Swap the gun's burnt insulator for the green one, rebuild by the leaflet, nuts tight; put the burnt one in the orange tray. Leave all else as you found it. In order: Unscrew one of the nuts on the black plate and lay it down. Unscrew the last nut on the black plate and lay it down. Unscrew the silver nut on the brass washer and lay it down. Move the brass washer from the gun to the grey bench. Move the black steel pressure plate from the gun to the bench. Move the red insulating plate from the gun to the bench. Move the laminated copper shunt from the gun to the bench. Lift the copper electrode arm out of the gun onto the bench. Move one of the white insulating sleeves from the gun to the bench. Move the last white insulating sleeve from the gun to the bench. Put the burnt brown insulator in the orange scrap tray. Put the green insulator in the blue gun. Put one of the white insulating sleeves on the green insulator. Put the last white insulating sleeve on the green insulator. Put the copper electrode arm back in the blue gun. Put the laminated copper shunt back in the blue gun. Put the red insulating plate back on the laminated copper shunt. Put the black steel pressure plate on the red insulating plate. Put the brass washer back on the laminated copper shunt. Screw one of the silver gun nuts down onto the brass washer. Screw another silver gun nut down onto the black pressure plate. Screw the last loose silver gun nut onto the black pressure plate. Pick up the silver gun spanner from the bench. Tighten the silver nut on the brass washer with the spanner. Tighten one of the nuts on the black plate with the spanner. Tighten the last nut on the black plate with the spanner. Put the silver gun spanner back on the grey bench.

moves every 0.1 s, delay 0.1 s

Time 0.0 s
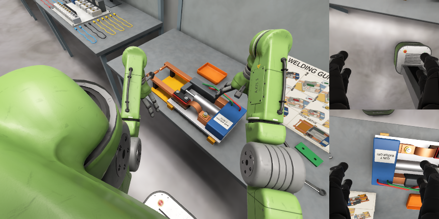C555 R570625344500600500422500563126t518426647i518574647m482574647r482426647e558590273 L475648360500600500578500437126t518574647i518426647m482426647r482574647e470611288 E539555

R500499498 L500499498
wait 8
L500499499
R500497498 L500496499
R500490498e500491501 L500490499e500491501
R500481499e501482501 L500481498e500483501
R500474498e501476501 L500474498e500478502
R500474498e501476501 L500474498e500478502
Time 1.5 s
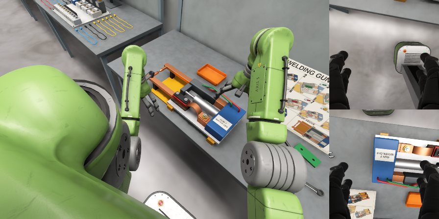C555 R570624344500600500422500563126t518426647i518574647m482574647r482426647e557589273 L475646360500600500578500437126t518574647i518426647m482426647r482574647e470611288 E539555

R500476498e501478501 L500476499e500478502
R500478498e501479501 L500478499e500478501
R500482498e500482500 L500482499e500480500
R500490498e500490500 L501490498e500488500
hold
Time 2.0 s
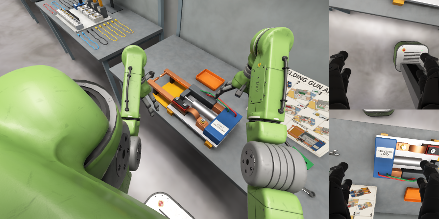C555 R570624344500600500422500563126t518426647i518574647m482574647r482426647e558590273 L475647361500600500578500437126t518574647i518426647m482426647r482574647e470612288 E539555

hold
hold
hold
hold
B500502500
B501505499
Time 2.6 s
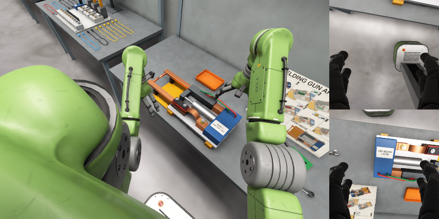C555 R570624344500600500422500563126t518426647i518574647m482574647r482426647e557590273 L475647360500600500578500437126t518574647i518426647m482426647r482574647e470611288 E539555

B501510499
B502515499
B503520498
B503524497
B504529497
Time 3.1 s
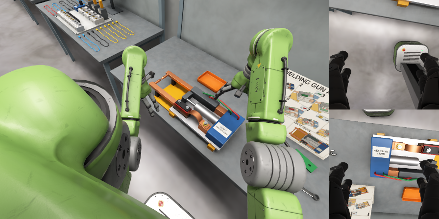C555 R570624344500600500422500563126t518426647i518574647m482574647r482426647e558590273 L475647361500600500578500437126t518574647i518426647m482426647r482574647e471611288 E539555

B504533497
R499499499 B505537496
B505541495
B506545495
B506548495
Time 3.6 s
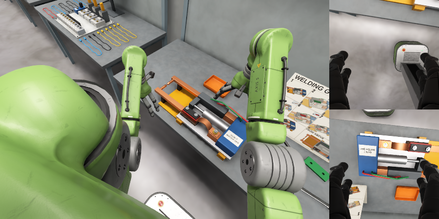C555 R570624344500600500422500563126t518426647i518574647m482574647r482426647e557590274 L475647361500600500578500437126t518574647i518426647m482426647r482574647e470611289 E539555

B507552495
B507555495
B508557494
B508559494
B508562493
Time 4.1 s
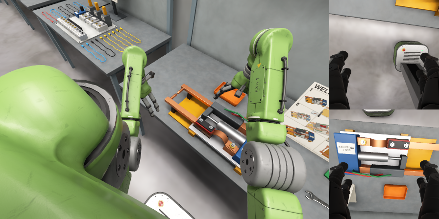C555 R570624344500600500422500563126t518426647i518574647m482574647r482426647e557590273 L475647361500600500578500437126t518574647i518426647m482426647r482574647e470611288 E539555

L500499499 B508564493
B509565493
B509566494
B509567493
B509567493
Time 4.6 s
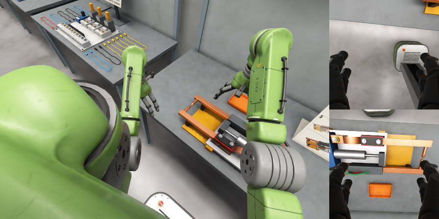C555 R570625344500600500422500563126t518426647i518574647m482574647r482426647e557590273 L475647361500600500578500437126t518574647i518426647m482426647r482574647e470611288 E539555

B509567493
B509568493
B509567493
B509565493
B508564493
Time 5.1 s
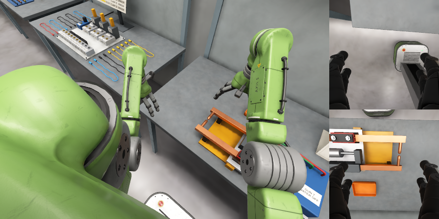C555 R570625344500600500422500563126t518426647i518574647m482574647r482426647e558590273 L475647360500600500578500437126t518574647i518426647m482426647r482574647e471611288 E539555

B508563493
B508561494
B508559494
B507556494
B507553495
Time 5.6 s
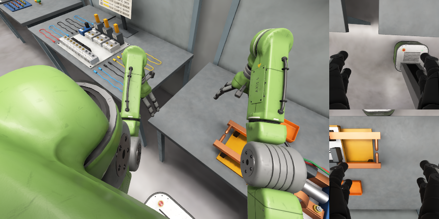C555 R570625344500600500422500563126t518426647i518574647m482574647r482426647e558590273 L475647360500600500578500437126t518574647i518426647m482426647r482574647e471611288 E539555

B507550495
B506547495
B506544495
B505540496
B505535496
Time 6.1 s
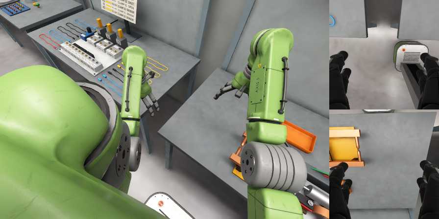C555 R570625344500600500422500563126t518426647i518574647m482574647r482426647e559590271 L475647360500600500578500437126t518574647i518426647m482426647r482574647e472611286 E539555

B504531497
B504527497
B503523498
B502518498
B501513499
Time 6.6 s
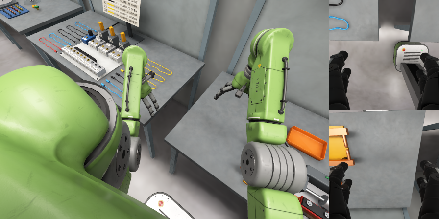C555 R571625344500600500422500563126t518426647i518574647m482574647r482426647e558590272 L475647360500600500578500437126t518574647i518426647m482426647r482574647e471611287 E539555

B501509499
hold
hold
hold
E493500
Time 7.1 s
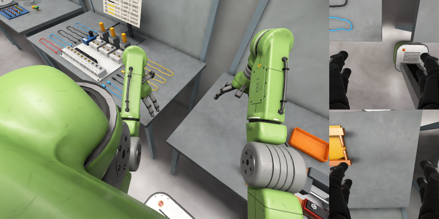C555 R570625344500600500422500563126t518426647i518574647m482574647r482426647e558590273 L475647360500600500578500437126t518574647i518426647m482426647r482574647e470611288 E539555

E472500
E439499
E405499
E379499
E368499
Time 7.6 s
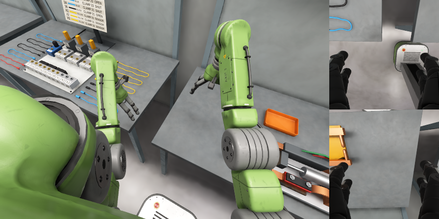C555 R532625360500600500406500535126t518426647i518574647m482574647r482426647e542590289 L436647346500600500594500465126t518574647i518426647m482426647r482574647e455611276 E521555

E374499
E398499
E434499
hold
hold
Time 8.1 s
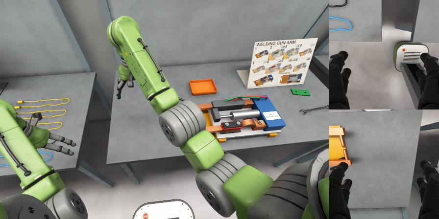C555 R468625360500600500401500488126t518426647i518574647m482574647r482426647e510590302 L390647303500600500599500512126t518574647i518426647m482426647r482574647e439611249 E493554

hold
hold
hold
hold
R514503498501507500500t500502500i500498500m500498500r500502500 L492498508500503500500t500498500i500502500m500502500r500498500
R529508498501515500500t500508500i500492500m500492500r500508500 L482497519500507500500t500492500i500508500m500508500r500492500
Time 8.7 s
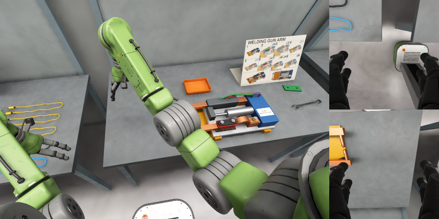C555 R467625359500600500401500488126t518427647i518573647m482573647r482427647e510591301 L387647301500600500599500514126t518573647i518427647m482427647r482573647e437611249 E491554

R545514498502523499500t500512500i500488500m500488500r500512500e528511486 L470495532500512500500t500488500i500512500m500512500r500488500
R555517498502529499500t500511500i500489500m500489500r500511500e533509481 L464495540501516501500t500489500i500511500m500511500r500489500
R562520497502532499500t500508500i500489500m500489500r500510500e536511478 L467497544501521501500t500492500i500511500m500511500r500489500e465494539
R565520496502534499500t500505500i500489500m500489500r500511500e534515480 L479502540501527501500t500494500i500511500m500511500r500489500e475493532
R566519496502535498500t500505500i500489500m500489500r500511500e531518482 L502506528501535501500t500495500i500511500m500511500r500489500e495496517
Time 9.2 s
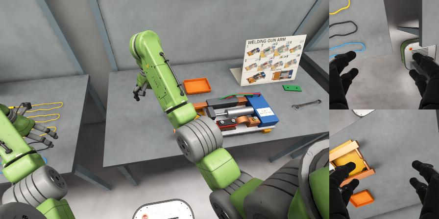C555 R494634358502600504407500537097t518442647i518555647m482555647r482444647e527598291 L372647320501600499598498482097t518558647i518444647m482444647r482556647e422607266 E491554

R565520495502535498500t500506500i500489500m500489500r500511500e517511492 L522512512502542501500t500495500i500511500m500511500r500489500e512506500
R564519494502534498500t500507500i500489496m500489496r500511496 L529515494502546501500t500493500i500511500m500511500r500489500e521511486
R563519494503532498500t500508499i500489491m500489491r500511491e514510491 L524515480501546501500t500492500i500511500m500511500r500489500e520515479
R557518494502529498500t500508499i500488485m500488485r500512486 L506512463500539500500t500491500i500511500m500512500r500489500
R551515496501527498500t500509496i500489488m500489488r500511488 L487507450500532500500t500491500i500511500m500511500r500489500
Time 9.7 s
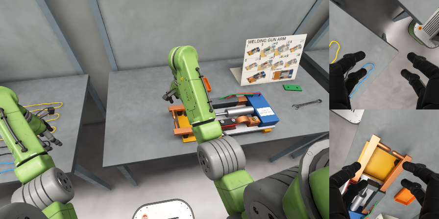C555 R521642357507600505438500579070t518452647i518538641m482538641r482461641e537604284 L381652319500600500564500423073t518548647i518459647m482459647r482541647e427610263 E491554

R548516496500526497500t500509492i500489492m500489492r500511492 L471504443500525500500t500491500i500505500m500505500r500495500
R547515496500526496500t500509489i500490498m500490498r500510497 L465502441500521500500t500491500i500505500m500504500r500495500
R548515495500526497500t500512488i500494499m500494499r500506499 L463500442499519500500i500501500m500501500r500499500e492499483
R549515495500525497500t500510492i500495500m500495500r500505500e507505498 L465500444499518500500t500493498i500514497m500514497r500486497e490497486
R549515495500525497500t500508496i500496500m500496500r500504500 L471499453499514500500t500498500i500502500m500502500r500498500e490498490
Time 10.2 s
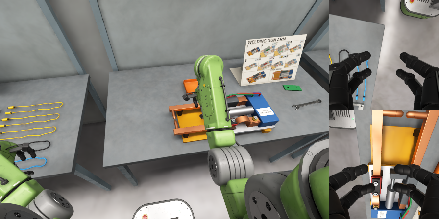C555 R549651355512599500485501599037t518471632i518523631m482523631r482476631e546611280 L364655288500600501525501403048t518534647i518470646m482470646r482530646e428615250 E491554

R549515495501525497500t500505499e507504500 L479500464499510500500t500496499i500504499m500504499r500496499e491498493
R549515495501525497500t500505500 L488499480499506501500t500498501i500495501m500495501r500505501
R547515495501525497500i500499499m500499499
R542514495500522498500t500505499i500496498m500496498r500504498
R535510496500517498500t500502500i500501500m500501500r500501500
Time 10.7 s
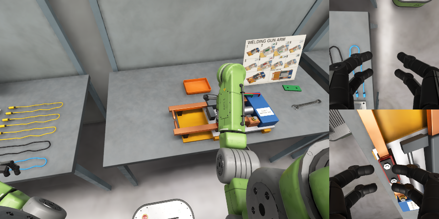C555 R571659353515599495525501597027t518477631i518520630m482520630r482479631e551614281 L358655279500600500515500401044t518531647i518470646m482470646r482530647e425615248 E491554

R521505497501510498500t500501500i500499500m500499500r500502500
R508501498501504499500i500502501m500502501r500498501
hold
hold
hold
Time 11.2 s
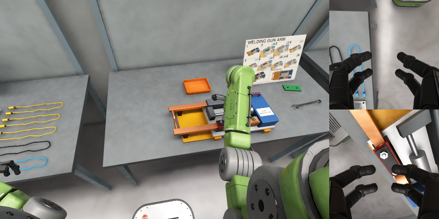C555 R578661352516599494536500593025t518479631i518520630m482520630r482480631e554616282 L358655279500600500515500401045t518531647i518470647m482470647r482530647e425615248 E491554

hold
R502510499 L501499499
R503520499
R502525499
R502524499
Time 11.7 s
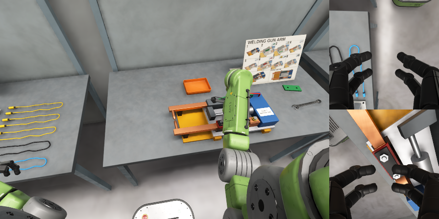C555 R579667352516598493536500593025t518479631i518520631m482520631r482480631e554619281 L358655279500600500515500401045t518531647i518470647m482470647r482530647e425615248 E491554

R501523499
R500521498
R500512499
Re500508500 Le500499500
hold
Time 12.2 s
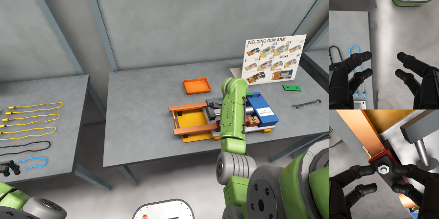C555 R579675352516599494536500593025t518479630i518520630m482520631r482480631e553624281 L358655279500600500515500401045t518531647i518470647m482470647r482530647e425614248 E491554

Rt500503500i500498500m500497500r500503500
Rt500506500i500496500m500495500r500505500
Ri500496500r500505500
Ri500496501m500495500r500505500
Rt500497501i500496501m500495500r500505500
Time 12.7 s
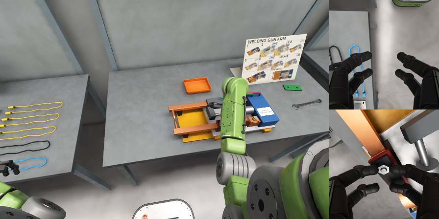C555 R579674352516599494536500593016t518485630i518516630m482516631r482485631e553624281 L358654279500600500515500401045t518531647i518470647m482470647r482530647e425613248 E491554

Ri500496501m500495500r500505500
Rt500499500i500499500m500499500r500501500
Rt500504498i500495497m500496497r500505497
Rt500508496i500490494m500491494r500509494
Rt500509495i500487492m500488492r500512492
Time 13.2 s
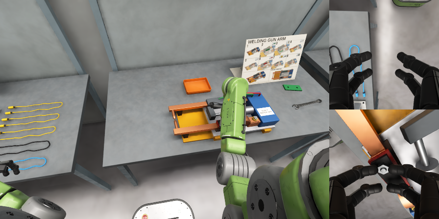C555 R579675352516599494536500593013t518485629i518514630m482508628r482492628e553624281 L358654279500600500515500401045t518531647i518470647m482470647r482530647e425613247 E491554

Rt500507496m500492495r500508495
Rt500509496i500485493m500492496r500508496
R500500499500498500500
R501499500500491500500
R501499501500482500500
R501500502500477500500
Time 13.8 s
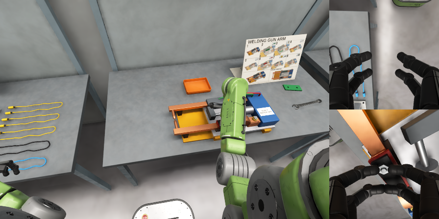C555 R579674352516599495532500595012t518486629i518514630m482506627r482494627e553624280 L358654279500600500515500401045t518531647i518470647m482470647r482530647e425613248 E491554

R501500502500474500500
R500500504500463500500
R499500505500450500500
R498500506500442500500
R496500505500440500500
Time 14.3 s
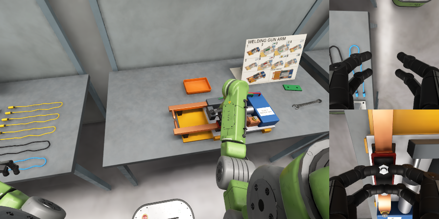C555 R579674354517599504474500596012t518486630i518514630m482506627r482494627e553625277 L358654279500600500515500401045t518531647i518470647m482470647r482530647e425613247 E491554

R495500504500440500500
R494500503501441500500e501495493
R493500501501440500500e502493495
R493500499500440500500
R493500498500440500500
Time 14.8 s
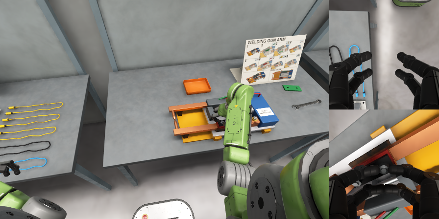C555 R575676358503599517401500514012t518486630i518514631m482506627r482494627e554624273 L358655279500600500515500401045t518531647i518470647m482470647r482530647e425614247 E491554

R494500496500441500500
R494500494500440500500
R495500493500440500500
R497500492500440501500
R498500491500441501500
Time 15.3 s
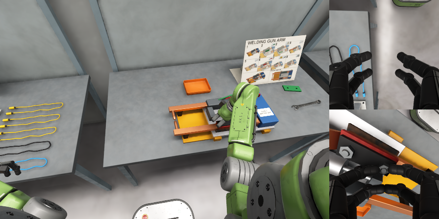C555 R571676356487599510439500421012t518486630i518514630m482506627r482494627e556619277 L358656279500600500515500401045t518531647i518470647m482470647r482530647e426614247 E491554

R500500491500441500500
R502500491500441500500
R504500491500440500500
R505500491500440501500
R507500492500441500500
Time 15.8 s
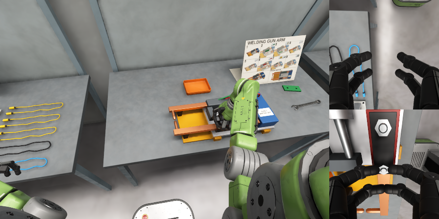C555 R570676352484599494538500408012t518486630i518513630m482506627r482494627e557612283 L358656279500600500515500401045t518531647i518470647m482470647r482530647e426615248 E491554

R508500493500441500500e499492509
R509500495500441500500e498497507
R509500496499443500500t500507497i500488493m500493497r500507497e497499505
R507499498499462500500t500503499i500495498m500497499r500503499
R503499499t500499500i500501500m500501500r500499500
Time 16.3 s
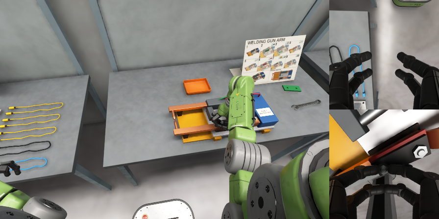C555 R574676349497598483599500484012t518486630i518513630m482506628r482494628e556609285 L358655279500600500515500401045t518531647i518470647m482470647r482530647e426614248 E491554

R501499499500499500500
R501500499500503500500t500498500i500502500m500502500r500498500
R501500499500503500500i500502500m500503500r500497500
R500500500500506500500t500495500i500505500m500507500r500493500
R497499501501524500500t500493501i500505500m500510502r500489502
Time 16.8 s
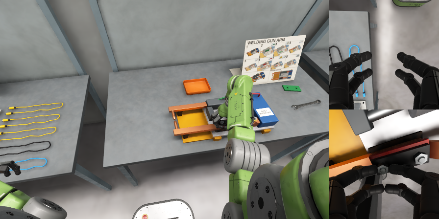C555 R574676349498598482599500486018t518482631i518516631m482509628r482491628e556609285 L358655279500600500515500401045t518531647i518470647m482470647r482530647e425614247 E491554

R495499502501545500500t500496500m500509502
R494500502500558500500t500500499m500506502r500493502
R494500504500560500500t500502499m500504501
R495500505500561500500t500502500m500502501
R497499506500561500500
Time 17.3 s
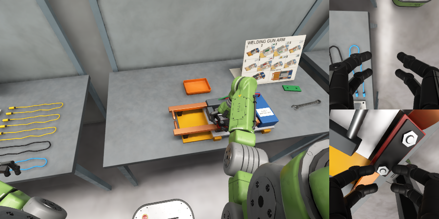C555 R571676350487599489563500423026t518479630i518520631m482519630r482480630e557615283 L358655279500600500515500401045t518531647i518470647m482470647r482530647e425614247 E491554

R499499507500561501500
R500499508501561500500
R502500507500561500500
R504500506500561500500
R506500506500561500500
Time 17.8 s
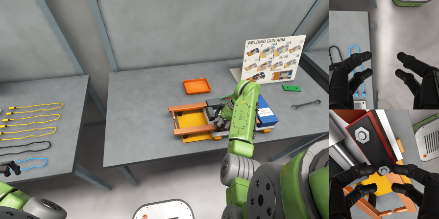C555 R570675355484599506462500407025t518480630i518520631m482520630r482480630e556624278 L358655279500600500515500401045t518531647i518470647m482470647r482530647e425614247 E491554

R506500505500561500500e495511491
R508499503501561500500e495508493
R508499501501561500500e496506495
R508500499500561500500
R508499498500561500500
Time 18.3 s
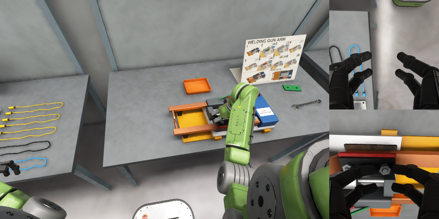C555 R574674358500598517400500500025t518480630i518520631m482520630r482480630e554629274 L358654279500600500515500401045t518531647i518470647m482470647r482530647e425614248 E491554

R509500496500562500500
R508500495500561500500
R506500493500561500500
R504499492500561500500
R503499491500561500500
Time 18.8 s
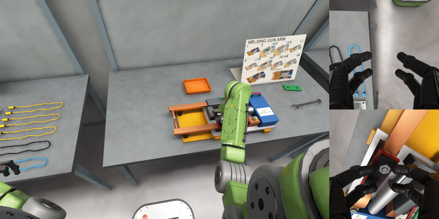C555 R578674355515598508454500589025t518480630i518520631m482520630r482480630e553631277 L358654279500600500515500401045t518531647i518470647m482470647r482530647e425614248 E491554

R502500491500561500500t500503500i500498500m500498500r500502500
R500500491500561500500t500505500i500495500m500495500r500505500
R498499492500558500500t500505500i500495500
R498499495500539500500i500495500m500495500r500505500
Rt500503500i500495500m500495500r500505500
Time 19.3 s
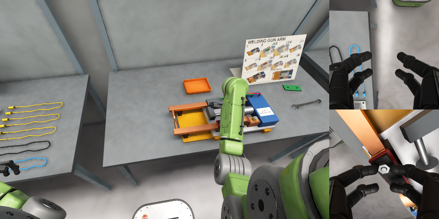C555 R578674351515598491553500585016t518484631i518516631m482516630r482484630e554630283 L358654279500600500515500401045t518531647i518470647m482470647r482530647e425614247 E491554

R500500498500503500500t500498500i500495500r500505500
Rt500501498i500495497m500496498r500503498
R501500499t500505496i500490494m500492495r500507495
R501500499500497500500t500508495i500487491m500490493r500510493
R501499501500478500500t500506497i500489494m500494496r500506496
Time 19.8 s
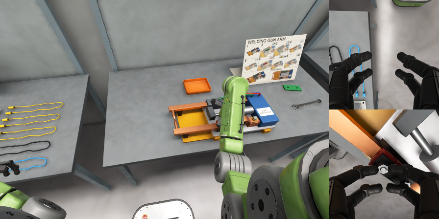C555 R578674350514598490559500581012t518485629i518513630m482508627r482492627e554630283 L358654279500600500515500401045t518531647i518470647m482470647r482530647e425614247 E491554

R502499504500455500500t500508498i500488495m500496499r500504499
R502499506500441500500t500507498i500489495r500503500e497500489
R501500507500438500500i500489495m500497500e498500488
R499500507500437500500t500505497
R497501506500437500500i500490495m500499500r500502500
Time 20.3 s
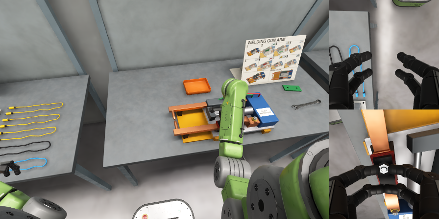C555 R579675354517598503479500598012t518486630i518514631m482506627r482493627e553632278 L358655279500600500515500401045t518531647i518470647m482470647r482530647e425614247 E491554

R496500505500437500500t500504498i500491495r500501500
R495500504500438500500t500503499i500492496m500500499r500501500
R494500502500438500500r500500499
R493500501500438501500m500501500r500499500
R493500499500438501500
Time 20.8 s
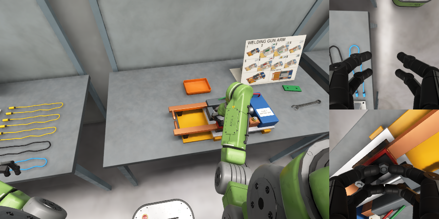C555 R576675358505599516404501527012t518486630i518514631m482507628r482493628e554631275 L358655279500600500515500401045t518531647i518470647m482470647r482530647e426614247 E491554

R493500497501437500500t500503498m500499500
R494500495501437500500i500491496r500501500
R494500494500438501500
R496500493500438501500t500504498i500490495r500502499
R498500492500437500500m500499499
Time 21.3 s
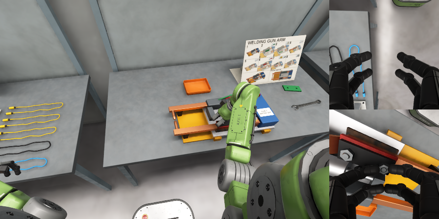C555 R571675357489599513424500435012t518486630i518514631m482507628r482493628e556628276 L358655279500600500515500401045t518531647i518470647m482470647r482530647e426614247 E491554

R499500491500437500500i500491495
R501500491500438500500
R503500491500438501500
R505500491500438501500
R506500492500437500500
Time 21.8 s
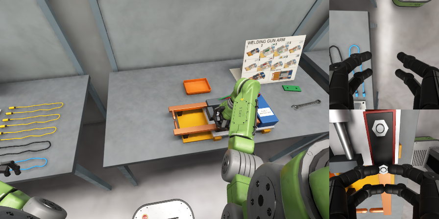C555 R570675352484598494533500406012t518486630i518513631m482507628r482493628e557618283 L358655279500600500515500401045t518531647i518470647m482470647r482530647e426614248 E491554

R507500493500437500500
R508500494500438500500
R509500496500441500500t500504498i500493496
R507500498500461500500t500502499i500497499r500501500
Rt500499500i500501500m500501500r500499500
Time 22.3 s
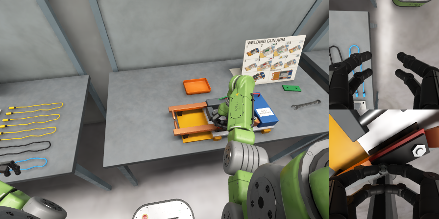C555 R573675349496599484597500474012t518485630i518513631m482507628r482493628e556612285 L358655279500600500515500401045t518531647i518470647m482470647r482530647e425614248 E491554

R501499499499499500500t500499500
R500500499499505500500t500498500i500502500m500502500r500498500
R498500500500524500500t500498500i500502500m500503500r500497500e502497501 Le500501500
R495500502501545500500t500495501i500505500m500507501r500493501
R494499503500558500500t500494500i500505500m500510502r500490502
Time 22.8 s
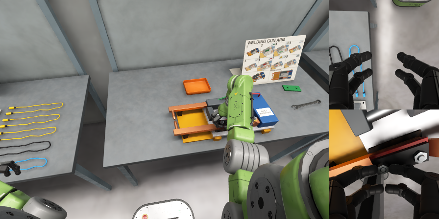C555 R573675349496598483597500476017t518483630i518515631m482509628r482491628e556611285 L358655279500600500515500401045t518531647i518470647m482470647r482530647e425615247 E491554

R494500504500561500500t500496500m500509502r500491502
R495499505500562500500t500500499
R496500506500561500500t500502500m500503501r500497501
R498500507500561500500m500502501r500498501
R501500508501562500500
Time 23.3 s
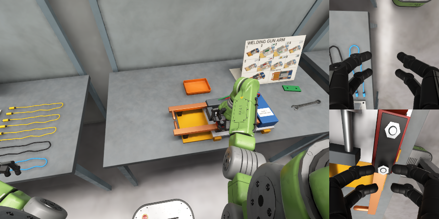C555 R570675352484599495527499404026t518479630i518520631m482519630r482481630e557618282 L358656279500600500515500401045t518531647i518470647m482470647r482530647e425615247 E491554

R503499507501562500500
R504499506500561500500
R505500506500561500500
R506500505500561500500
R507500503501561500500
